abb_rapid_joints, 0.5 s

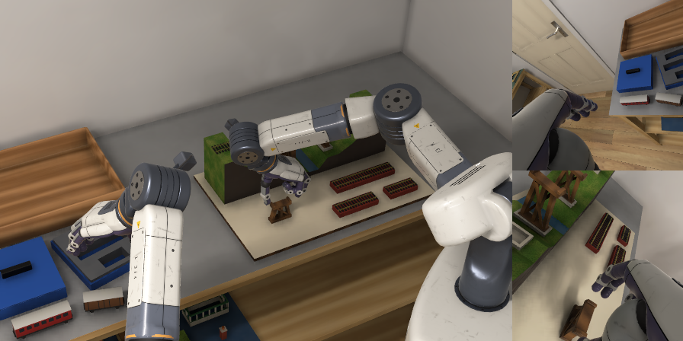R joints 100 41 -118 74 -93 105 -27, 567 -403 82, 1 0 -100, -56 -83 0, 60, tips 15 10 124, 24 84 125, 6 84 125, -10 41 66, -21 39 60. L joints 99 34 -62 91 66 -101 50, 605 155 369, 0 0 -100, -100 0 0, 96, tips 15 12 123, 21 -106 124, 4 -106 125, -13 -107 122, -28 -104 102. Torso joints 657. Base. Camera -33 927 1373, 34 -69 -64, -88 -47 3
T_ROB_R: MoveAbsJ [99.6,41.4,-117.7,73.8,-93.3,104.8,-26.7], vmax, fine, tool0;
T_ROB_R: g_MoveTo 59.7;
T_ROB_R: Set_thumb [14.8,9.6,124.3];
T_ROB_R: Set_index [23.8,84.5,125.4];
T_ROB_R: Set_middle [6.1,84.3,125.4];
T_ROB_R: Set_ring [-9.8,40.5,65.7];
T_ROB_R: Set_little [-21.5,38.7,60.0];
T_ROB_L: MoveAbsJ [98.5,33.6,-61.8,91.3,66.4,-101.0,49.6], vmax, fine, tool0;
T_ROB_L: g_MoveTo 96.0;
T_ROB_L: Set_thumb [15.0,12.0,123.1];
T_ROB_L: Set_index [21.1,-105.6,124.2];
T_ROB_L: Set_middle [4.0,-106.2,125.3];
T_ROB_L: Set_ring [-12.6,-106.9,121.5];
T_ROB_L: Set_little [-28.2,-104.4,102.2];
Set_torso [656.7];
Set_base [0.0,0.0,0.0];

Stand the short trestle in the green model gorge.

T_ROB_R: MoveAbsJ [97.5,41.0,-117.9,73.1,-93.8,103.0,-26.2], vmax, fine, tool0;
T_ROB_R: g_MoveTo 54.8;
T_ROB_R: Set_thumb [14.9,11.6,124.3];
T_ROB_R: Set_index [23.8,81.5,125.4];
T_ROB_R: Set_middle [6.1,81.8,125.4];
T_ROB_R: Set_ring [-9.8,40.0,66.2];
T_ROB_R: Set_little [-21.4,38.7,59.0];
Set_base [0.1,0.1,0.0];
